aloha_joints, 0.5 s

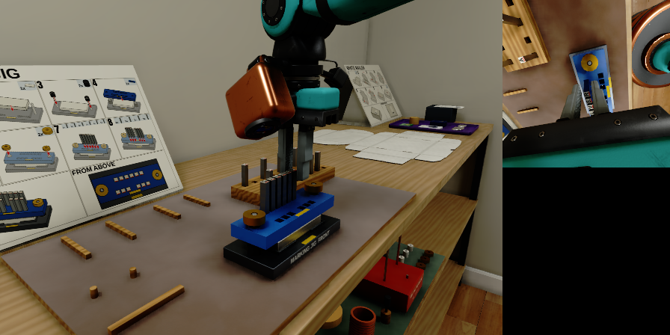R joints 18 -8 108 0 80 -106, 544 -157 110, 0 0 -100, -100 3 0, 19. Camera 288 272 258, 60 -75 -28, -79 -62 -1
[0.315, -0.146, 1.890, 0.005, 1.397, -1.856, 0.17]

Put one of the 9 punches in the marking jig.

[0.384, -0.062, 1.733, 0.005, 1.470, -1.933, 0.17]
